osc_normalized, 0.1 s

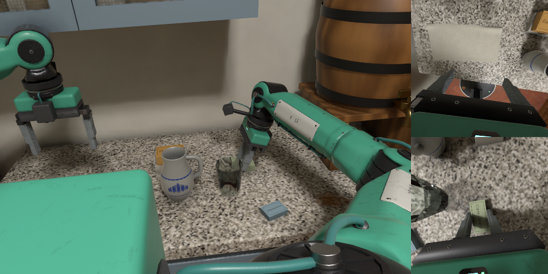R 705 -335 22, 0 34 -94, 100 0 0, 34. L 585 77 200, 0 0 -100, 0 -100 0, 110. Camera 3 -183 527, 86 -6 -50, -10 -99 -5

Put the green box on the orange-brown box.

[0.001, -0.001, 0.017, 0.000, 0.000, 0.000, 0.54, 0.000, 0.000, 0.000, 0.000, 0.000, 0.000, -1.00]
